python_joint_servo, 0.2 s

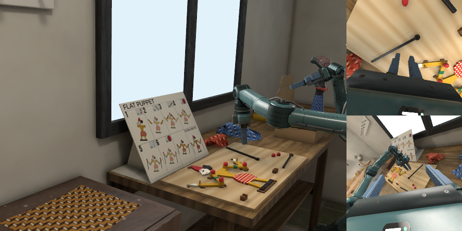R joints 29 63 25 141 -80 73 40, 348 -213 319, 68 67 -29, 55 -73 -40, 110. L joints 94 13 -87 67 -81 97 -106, 524 43 84, -11 -4 -99, -34 94 0, 24. Torso joints 245. Base. Camera 194 1544 514, 39 -89 -22, -91 -41 4
right.servo_j([0.510, 1.098, 0.441, 2.456, -1.396, 1.270, 0.700])
right.gripper.move(0.110)
left.servo_j([1.640, 0.230, -1.516, 1.169, -1.422, 1.699, -1.843])
left.gripper.move(0.024)
torso.move(0.245)
base.move(0.000, 0.000, 0.000)

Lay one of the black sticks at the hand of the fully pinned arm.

left.servo_j([1.632, 0.151, -1.518, 1.059, -1.431, 1.732, -2.152])
